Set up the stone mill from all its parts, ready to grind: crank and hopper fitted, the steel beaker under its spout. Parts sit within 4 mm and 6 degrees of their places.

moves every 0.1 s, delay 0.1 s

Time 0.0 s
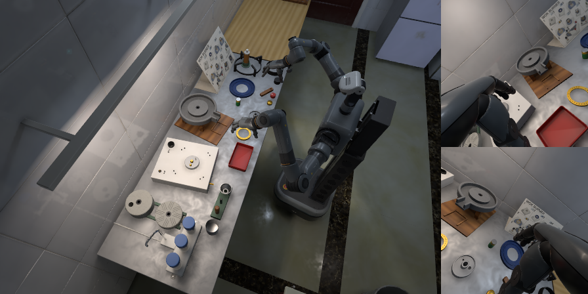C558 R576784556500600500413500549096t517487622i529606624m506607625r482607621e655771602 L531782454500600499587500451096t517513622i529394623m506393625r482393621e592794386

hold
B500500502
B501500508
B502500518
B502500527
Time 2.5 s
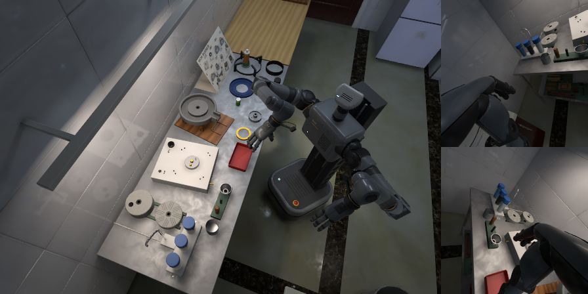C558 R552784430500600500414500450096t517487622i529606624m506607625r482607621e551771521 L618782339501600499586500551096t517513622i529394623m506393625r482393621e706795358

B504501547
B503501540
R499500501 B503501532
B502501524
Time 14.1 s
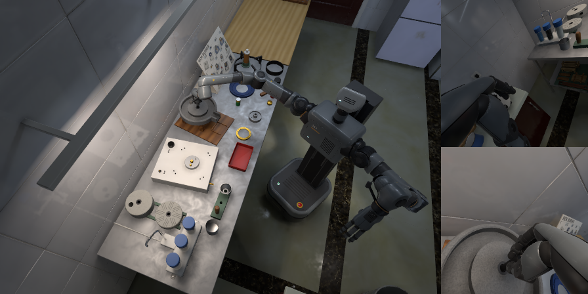C558 R460821538498600504457495590005t517537623i524558624m506559624r487553621e554781548 L639782333501600499577500564096t517513622i529394623m506393625r482393621e724794365

R500502500
hold
R500501500
hold
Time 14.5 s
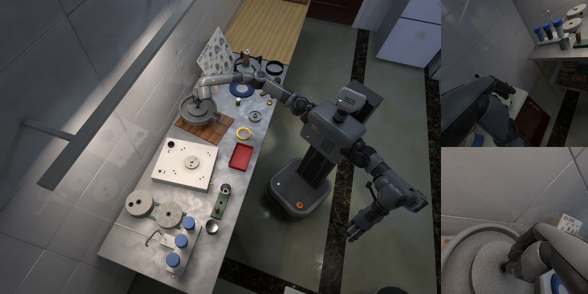C558 R460822538498600504457495590005t517537623i524558624m506559624r487553621e554781548 L639782333501600499577500564096t517513622i529394623m506393625r482393621e724794365

Rt501506498i500496499m500497499
Rt500502500i500499500m500499500
R500500500t500499500i500501500m500501500r500501500
Rt500499500i500501500m500501500r500502500
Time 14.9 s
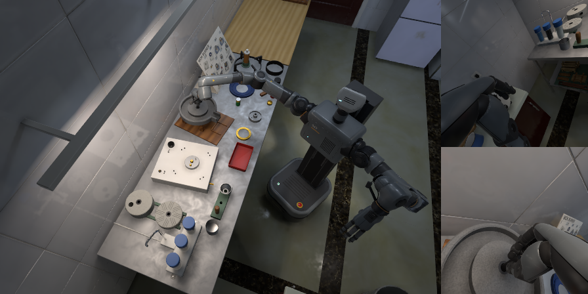C558 R460822538498600504457495590007t517536624i525559625m506560625r487553621e554781548 L639782333501600499577500564096t517513622i529394623m506393625r482393621e724794365

R500499500t500498500i500502500m500502500r500503500
Rt500498500i500503500m500503500r500503500
Rt500493500i501506500m500506500r499507500
Rt500492500i501506500m500506500r499508499
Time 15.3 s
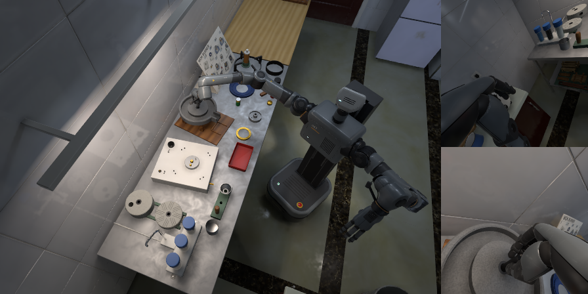C558 R460822538498600504457495590013t517533624i525562624m506563625r487557621e554781548 L639782333501600499577500564096t517513622i529394623m506393625r482393621e724794365

Rm500504500r499508500
Rr499507500
R500498500
R500489500
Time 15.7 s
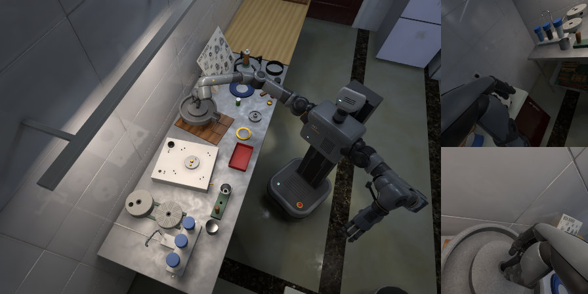C558 R460821538498600504457495590023t517527624i525566625m506567625r486566621e554781548 L639782333501600499577500564096t517513622i529394623m506393625r482393621e724794365

R500477499 L500500501
R500468496499498501500 L496500503502500502500
R500463490498496502500 L490502507504500504500
R499461480494492504500 L479512515507499508500
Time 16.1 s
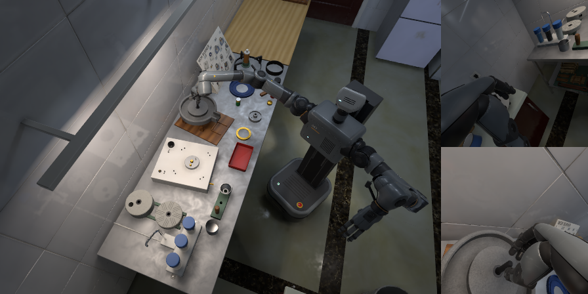C558 R459808536497600503454496589024t517527624i525567625m506567625r486567621e554778546 L637783335498600502577500564096t517513622i529394623m506393625r482393621e724794364

R499463471491488505500 L468522523510499512500
R500467466489486506500 L460527527512499514500
R501470463487484506500 L456528529514498515500
R503475463486484505500 L454526531514498516500
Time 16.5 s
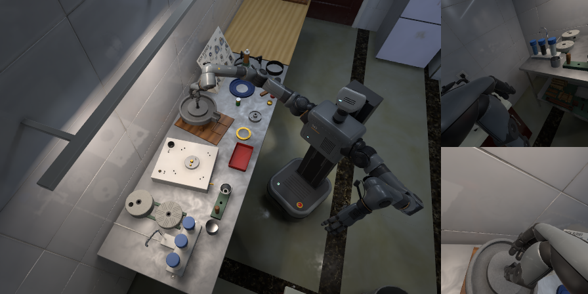C558 R459793521490598485437505577024t517527624i525567625m506567625r486567621e555776547 L619794346478596519575504566096t517513622i529394623m506393625r482393621e721803363

R504479463486484504500 L452522533514498517500
R505484463486484503500 L451518533514499517500
R505488463485484502500 L449515533514499517500
R506492464485484501500 L448511533514498517500
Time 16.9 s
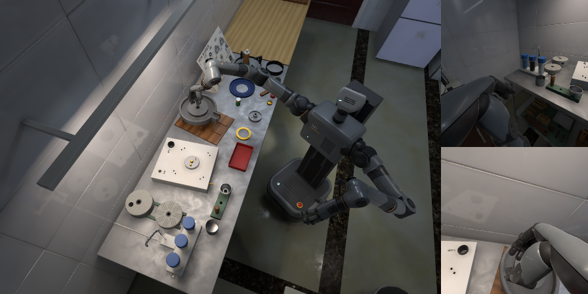C558 R462785504492592462420516557024t517527624i525567625m506567625r486567621e555775548 L597802361456582537572508568096t517513622i529394623m506393625r482393621e716811361

R507495465485484501500 L448507533513498517500
R508498465485484500500 L447503533513498518500
R509502466485484499500 L447499533513498517500
R510506466486485498500 L447495533513498516500
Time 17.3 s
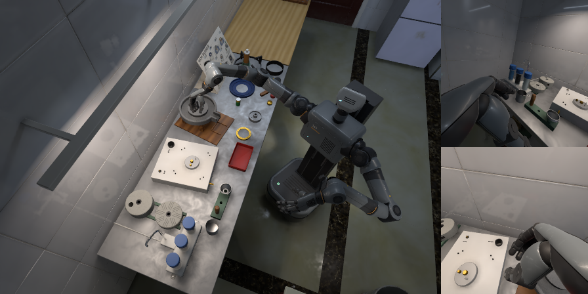C558 R466784487504582442409526531024t517527624i525567625m506567625r486567621e555778549 L574803375437560550568512572096t517513622i529394623m506393625r482393621e700822358

R510509467487486497500 L447491533512498516500
R511512469487486496500 L449488532511498516500
R512514471488486496500 L451485530511498515500
R510514476490489497500 L458484526509499512500
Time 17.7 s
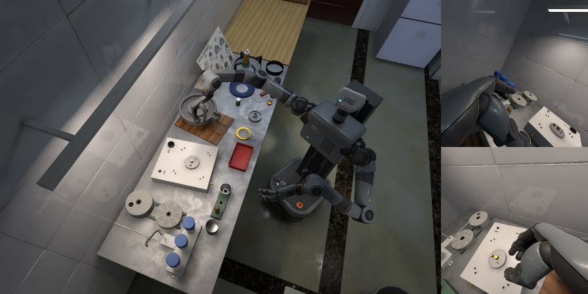C558 R472788473521569431406534506024t517527624i525567625m506567625r486567621e554782548 L551796389425534557564514576096t517513622i529394623m506393625r482393621e675836364

R509513481492492497500e498506500 L467485521507499510500
R508510487494494498500e499504501 L476487514505499507500
R505506492496496499500e500503501 L485491508503499505500
R503504496498498499500 L493495504
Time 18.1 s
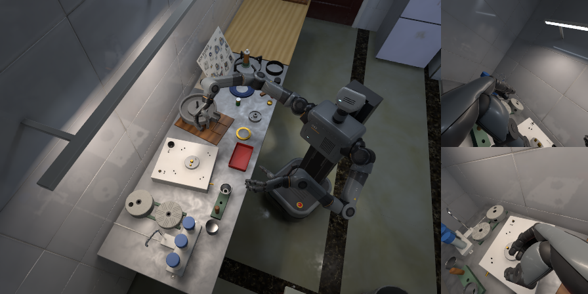C558 R475792467530562428407537493024t517527624i525567625m506567625r486567621e554784549 L539790396422522558562515577096t517513622i529394623m506393625r482393621e661840371

hold
hold
hold
R500500500
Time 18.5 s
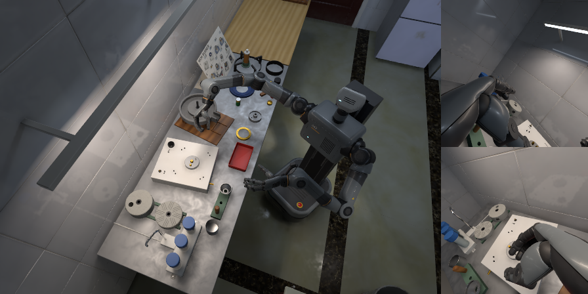C558 R475792466531562427407537493024t517527624i525567625m506567625r486567621e554784549 L539790396421521558561515578096t517513622i529394623m506393625r482393621e660841371

hold
Lt517491502i501493497m500497500
Lt548462497i502482491m500484497r499493497
Lt560431480i503470480m500471491r498479491
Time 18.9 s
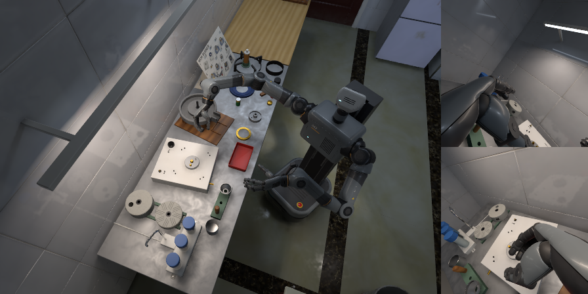C558 R475792466531562427407537493024t517527624i525567625m506567625r486567621e554784549 L539790396421521558561515578096t536503624i530387621m506388624r482392621e660841371

Lt540411460i503471477m500463482r497474486
Lt499416454i502482484m500471481r497473481
Lt479446468i501493493r498483486
Li500496496m500493492
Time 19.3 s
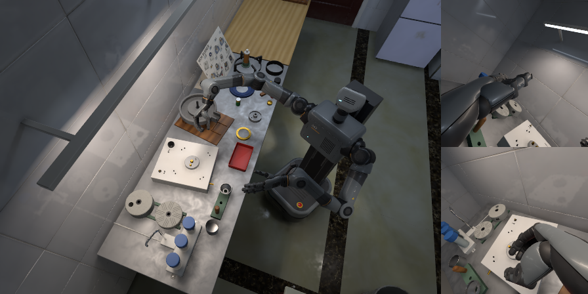C558 R475792466531562427407537493024t517527624i525567625m506567625r486567621e554784549 L539790396421521558561515578034t571405577i533360599m506350605r479360602e660841371

L500500500t487492497r499495495
Ri500501500 Lt493496500
Rt515505500i501511501m500505502r500501500 Lt496498500i500499499
Rt539523493i503534499m500528504r499512502 Lt493497500
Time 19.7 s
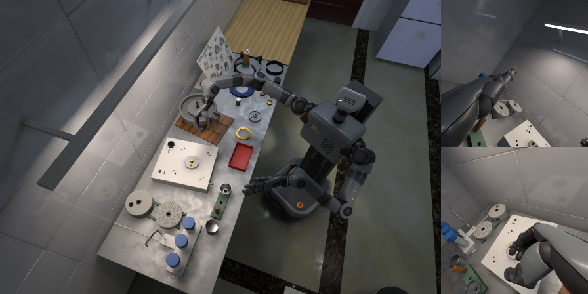C558 R475792466530562427407537493025t519527624i526569625m506568625r486567621e554784549 L539790396421521558561515578028t558397574i533357597m506347601r478356597e660841371

Rt550542478i506558486m500559496r496541499 Lt499499500i500498497
Rt538556462i507561474m500572480r495557490 Lt501500500
Rt504558456i504538479r494562474
Rt489539470i502517487m500525484 Li500498498
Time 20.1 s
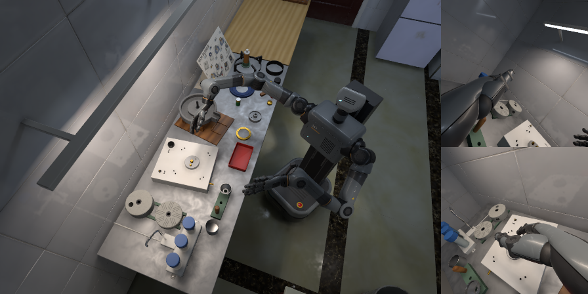C558 R475792466530562427407537493038t573583589i532634605m506640613r480624613e554784549 L539790396421521558561515578028t559397574i533357597m506347601r478356597e660841371

Rt487519487i501507493m500510491
Rt498504497i501506493m500507493r499506494
Rt497503498m500506494 B501500501
Lt499500500i500501501 B504500507
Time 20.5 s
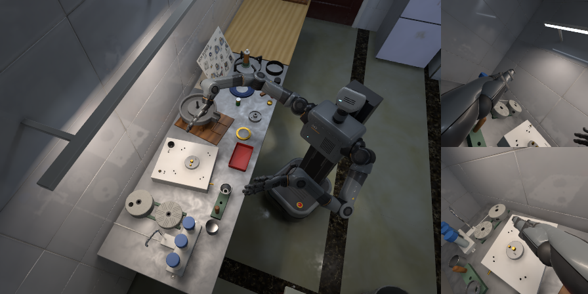C558 R475792466530562427407537493029t562601575i533642597m506652603r478644597e553784549 L539790396421521558561515578029t559397574i534355595m506347601r478356597e660841371

Rt498501499 Li500501501 B511500520
R500501497 Li500501501 B520501536
Rt499500500 L499502495i500501501 B528501549
R499502494 B534502558
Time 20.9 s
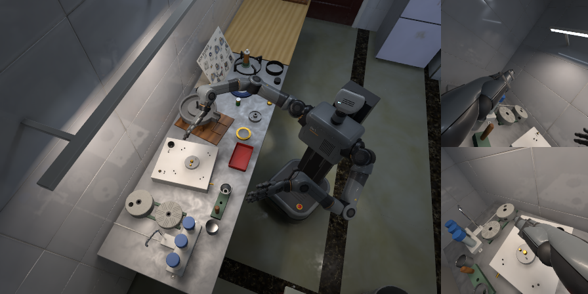C558 R472792443537561430409537484029t559603574i533643596m506653601r478645597e542784532 L542790379416521550553515583028t558397574i533357596m506347601r478356597e665841366

R499500496501499500500 B538502565
B541503570
L502499499500499500500 B543503572
R501500499 B542503571
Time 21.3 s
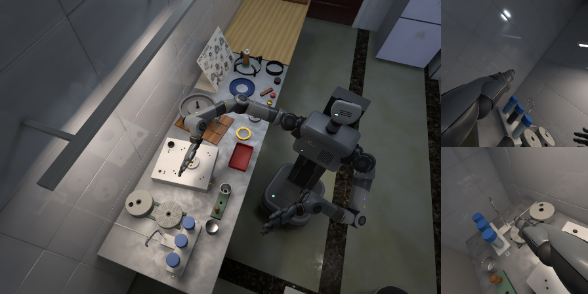C558 R472792389552562441414537464029t559603574i533643596m506653601r478645597e521785491 L554790342407521531534515593028t558397574i533357597m506347601r478356597e677841356

B540503567
L501499502 B536502561
R501498502 B531502550
L500499503 B524501539
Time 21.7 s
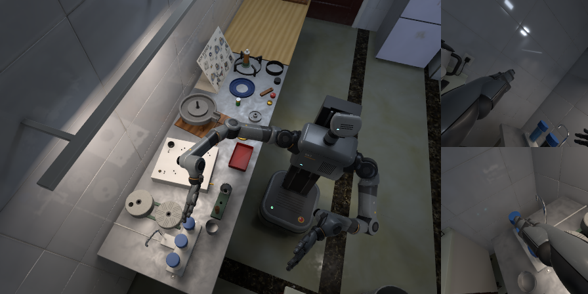C558 R482793342562562452423537449029t559603574i533643596m506653601r478645597e510785453 L571790311403521512516515598028t558397574i533357597m506347601r478356597e690841349

R500498503 B516501526
R499498504 B508500512
R499498506499501500500 L499498504500501500500 B504500498
B506500485
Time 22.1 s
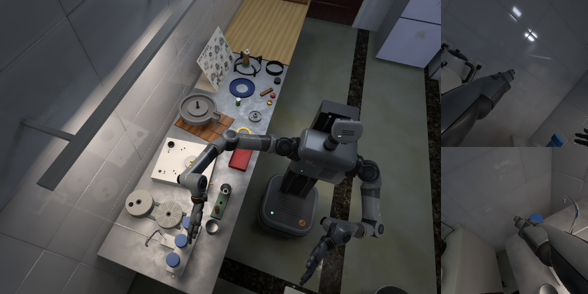C558 R485792331564562454425537446029t559603574i533643596m506653601r478644597e509784443 L576790304403521509512515598028t558397574i533357597m506347601r478356597e692841347

B511500471
R498502498 L498501498 B517500459
L497501498 B523499448
R498501500 B527499438
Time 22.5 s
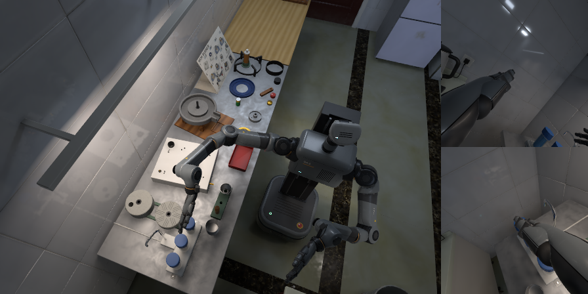C558 R471792343558562447419537454029t559603574i533643596m506653601r478644597e507784451 L558790306404521520523515596028t558397574i533357597m506347601r478356597e678841335

R499500502 L498500501 B529498430
L499500502 B531498425
R500500502 B533498422
B533498424
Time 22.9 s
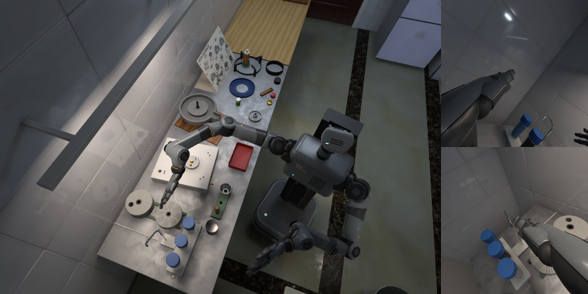C558 R447792370545562436411537473029t559603574i533643596m506653601r478644597e506784467 L524790315411521540543515589028t558397574i533357597m506347601r478356597e648841317

B531498425
B529498431
B526498439
R501499500 B522498448
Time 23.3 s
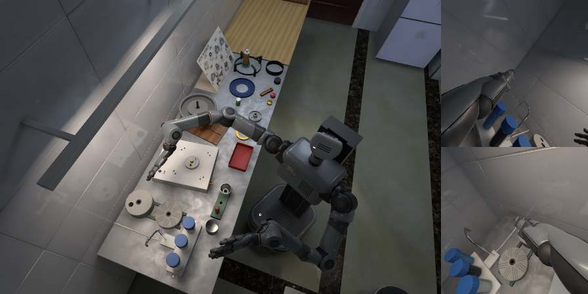C558 R430792400531562428408537492029t559603574i533643596m506653601r478644597e508784483 L494790330421521558561515578028t558397574i533357597m506347601r478356597e616841306

B517499461
R501499499 L502499499 B512499475
R502499498 B506499488
R502498497 L503499498
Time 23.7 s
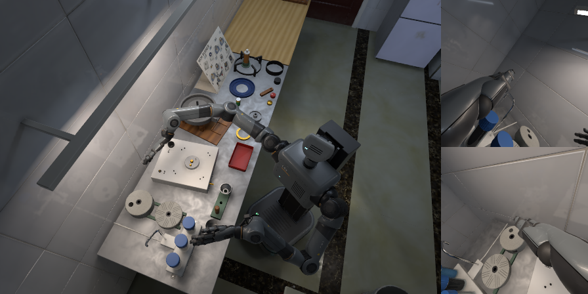C558 R425793413525562425407537500029t559603574i533643596m506653601r478644597e510784489 L482790338426521564568515572028t558397574i533357597m506347601r478356597e602841303

hold
R501499500
hold
L499501500
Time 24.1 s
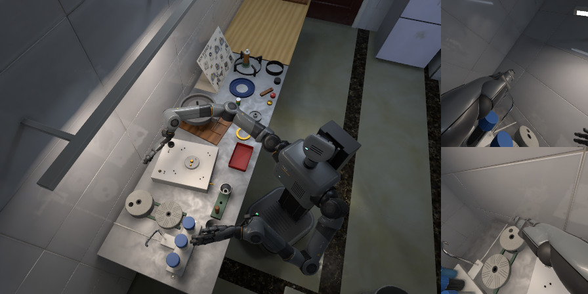C558 R425792412525562425407537500029t559603574i533643596m506653601r478644597e510784489 L483790338426521564567515572028t558397574i533357597m506347601r478356597e602841303

hold
hold
L499500501
R500497498 L493500508500499499500
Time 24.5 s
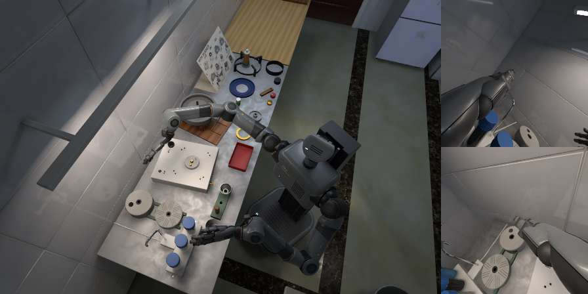C558 R426792412525562425407537500029t559603574i533643596m506653601r478644597e510784489 L483790338426521564567515572028t558397574i533357597m506347601r478356597e602841303

R500495495499500499500 L486500518501497497500
R501503492498499498500 L475501529502495493500
R501513489498499497500 L466502539502494491500e456487525
R501522486497499496500 L460505546503492490500e452482533
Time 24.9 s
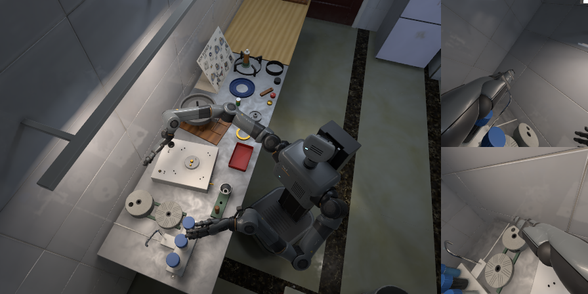C558 R426794409527560424408540499029t559603574i533643596m506653601r478644597e509786487 L472791349424526560564507577028t558397574i533357597m506347601r478356597e588838311

R501526483496499495500 L458507548504490488500e452472533
R502528481496499495500 L458509547506489487500e457458525
R502528480496499495500 L461512541507488488500e463450521
R502526479496499495500 L465515533509488489500e469461530
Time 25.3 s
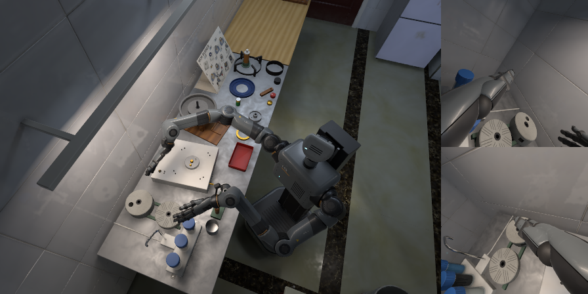C558 R427805401533553422412546494029t559603574i533643596m506653601r478644597e507791486 L453795368421535551550489586028t558397574i533357597m506347601r478356597e569821323

R502524479496499495500 L468517527510488489500e475475540
R502521479496499494500 L473521522511488489500e481481540
R501519480496499494500 L478523516512488491500e486479531
R501516480496499495500 L483525508513488493500e491481521
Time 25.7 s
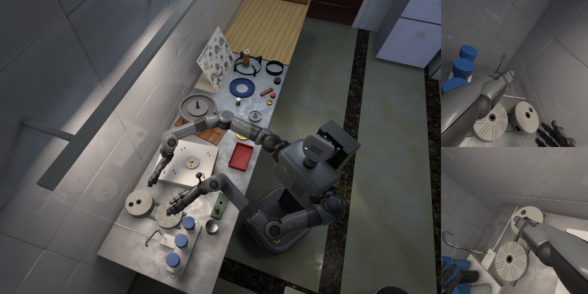C558 R428815392538545419416553490029t559603574i533643596m506653601r478644597e503797481 L441804378419539543531468589028t558397574i533357597m506347601r478356597e560811339

R502513479497499495500 L487527501514489494500e494486514
R502511479497499495500 L492529494514489495500e498492505
R502510480496499496500 L496531489513489497500e500497497
R502511483496500496500 L501530484512490498500e503505490
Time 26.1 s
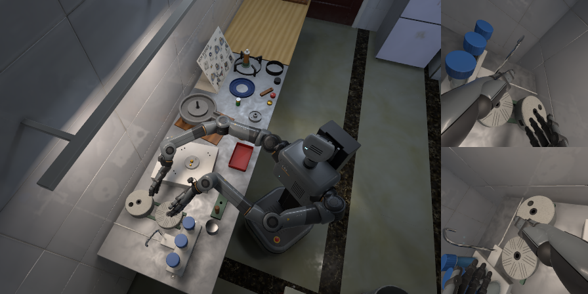C558 R428820383543537418420559485029t559603574i533643596m506653601r478644597e501802475 L436817376414536536514448584028t558397574i533357597m506347601r478356597e559808342

R501513486497500497500 L504528483510493499500e504517491
R501515491498500498500 L504521486506496499500e506521495
R501516495 L503514491503497500500e504516499
R500510499 L502507497e502508500
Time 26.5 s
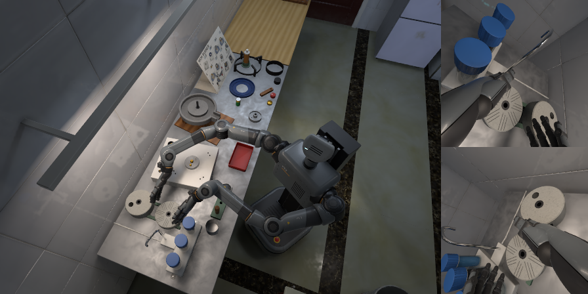C558 R429826378544533417423561483029t559603574i533643596m506653601r478644597e500806473 L438827370412533533506439579028t558397574i533357597m506347601r478356597e561815339

hold
hold
hold
hold
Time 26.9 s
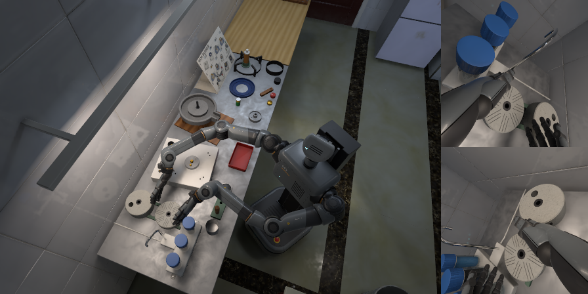C558 R429827378544533417422561483029t559603574i533643596m506653601r478644597e500806473 L438827370411533533506439579028t558397574i533357597m506347601r478356597e561815339

hold
R501510500 L501510499501501500500
R502521499500501500500 L502521497501502500500
R502527499500501499500 L501527497
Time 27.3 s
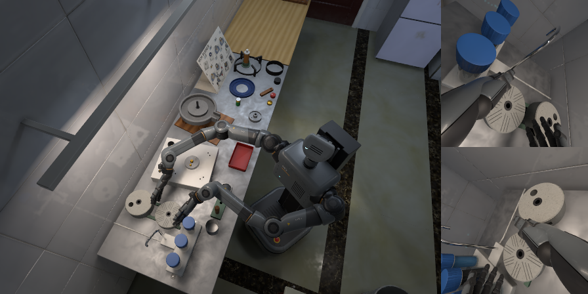C558 R429832378544533416422561484029t559603574i533643596m506653601r478644597e500808473 L438832369412533534507438578028t558397574i533357597m506347601r478356597e562818338

R501527500 L500527499501501500500e506516502
R501518500498499498500 L500518501503502502500e506517502
R502507500496498496500 L500507501504503504500e506514498
R502500499496497495500 L500500501504503505500e505510496
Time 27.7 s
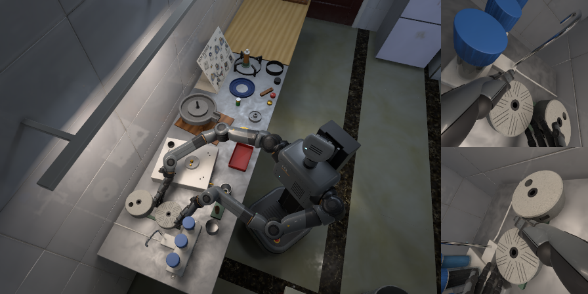C558 R430839378546529416425563481029t558603574i533643596m506653601r478644597e501812472 L438840369412529538511436576028t558397574i533357597m506347601r478355597e564825338

R502498499496497495500 L500498501504502504500m500501502r500500499
R502498498496497495500r500499501 L499498501504502504500m500501502r500501501
R503499498496497495500 L499498502505503505500
R504498497496497495500m500497503 L498498503505504505500m500503504
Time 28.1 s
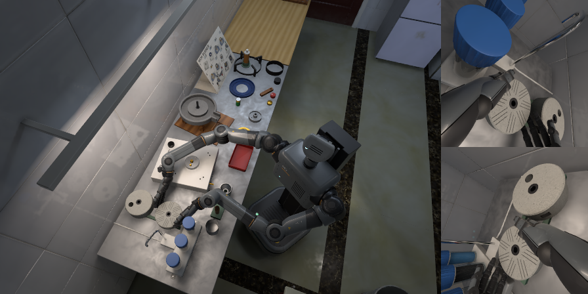C558 R430838379550522416430567476030t558603574i533643596m506656598r478647593e500814470 L439839369412522541517433572030t558397574i533357597m506344597r478352593e566827337

R505499496496496494500m500496504r500496505 L497498504506504505500r500504505
R505499495495496494500m500495506 L497498505506504506500m500506507e504509501
R506499494495495493500m500495506r501495507 L496498506506505506500m500507509e505510501
R507499494495495493500m500494508 L495498507507505507500m500508510
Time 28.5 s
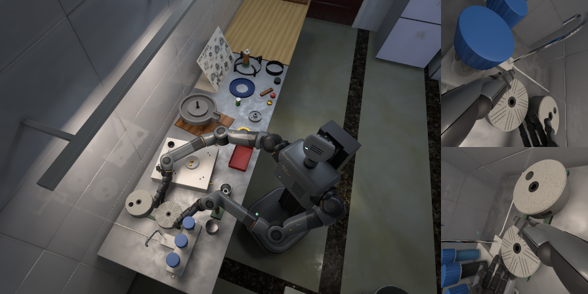C558 R430837379553516417434569471031t558603574i533643596m506659593r477650589e500815468 L439838369412517544521430569031t558397574i533357597m506342594r477350590e568830336

R507500493494495493500m500493510 L495498507507505507500r501509511
Rm500491512r501491511 L494499507506505506500m500511513
Rm500489514r501490513 Lm500512514r501511514
R508502491m500487516r501489514 Lr501512515
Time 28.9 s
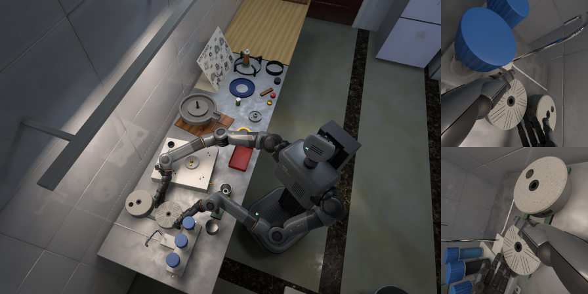C558 R430837380554514417435570469032t558603574i533643596m506660593r477651588e500816467 L439837369412515545522429567031t558397574i533357597m506341594r477350589e568831335

Rm500485517r501489513 L494499509505505506500m500511513r502513516
R509501491496495494500m500484518r501488514 L494499510m500512514
R509501491496495494500m500483519r502487515 Lm500513515r501512514
Rm500483518r502486516 Lm500514515r502514515
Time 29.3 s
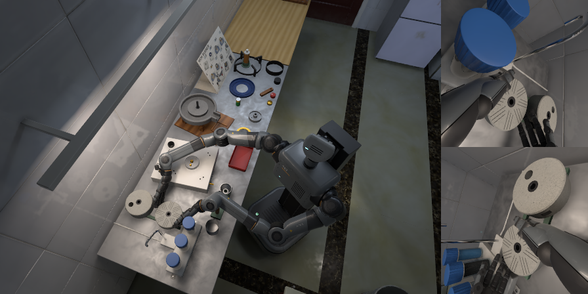C558 R429837380554514417435570470031t558603574i533643596m506658595r478649590e500816467 L439837369412515545522429567031t558397574i533357597m506342595r478350590e568831335

R510500490m500482519r502485516 Lm500515516r502515516
R512500488m500484517r502485516 L492498512m500518519r502515516
R513500487m500483517r502484516 L491498514m500518518r502515516
R514499487m500482518r502484517 L491498515m500518519r502516516
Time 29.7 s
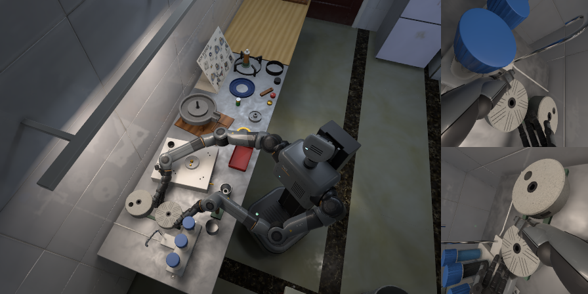C558 R429837380553515417434570471030t558603574i533643596m506657596r478648592e500815467 L439838368412516544521430568030t558397574i533357597m506344597r478352592e568831336

R514498486r502483517 L491497515m500518518r502517517
R512493488m500479521r502483518 L491492517m500519518
R511487491m500478521r502481518 L490485519m500519519r502518518
R510475494m500478522r502481519 L490473522m500521520e495491504
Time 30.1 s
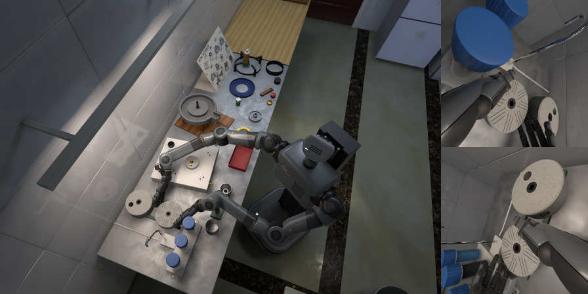C558 R428836381552516416435571473030t558603574i533643596m506657596r478648592e500814468 L437837368412518544519429568030t558397574i533357597m506344598r478352592e567829337

R511463497493494495500m500479521r502479520 L493460525506508509500r502519519e493485502
R512453498493496496500m500478521 L495449527505509509500m500522520r502520520e491479501
R513449498493497496500m500477521r502478520 L494444526505510509500m500522521r502520520e491477502
R512447498493498495500m500477521r502478520 L493443525505512508500m500523521r502522521e490476504
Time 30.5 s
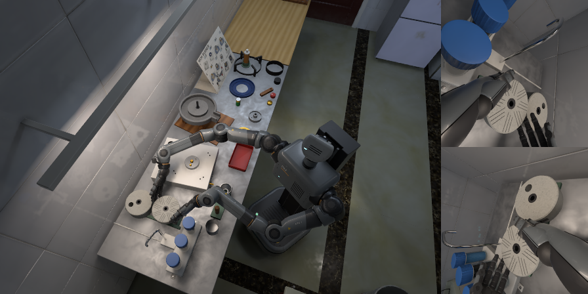C558 R427821385549516414434571475030t559603574i533643596m506655598r478646594e500807472 L436822372413516547523429567030t558397574i533357597m506344598r478352592e563820336

R511447496493499495500m500476521r503477520 L492444524506513508500m500524521r503523521e491475504
R512446492492501496500m500476521 L492444521506514508500m500524521r503524522e492473502
R514446487492502496500m500476521 L494444516505515508500m500525521r503524522e494471499
R517449480492502496500m500476521r503477519 L496447510505516508500r503525522e496473497
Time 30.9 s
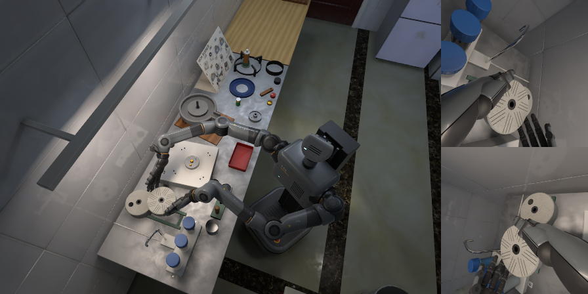C558 R425801388539517409432571484029t558603574i533643596m506654600r478645596e501798476 L433802374419516556530428563029t558397574i533357597m506346600r478354594e560807335

R518454474492502497500m500476521 L497451504506516507500m500524520r503526522
R518462467492502496500m500476520 L499460500507516507500
R518468464491501496500 L500467498506515508500m500523519
R519475463491499497500m500476519 L501474499506513508500
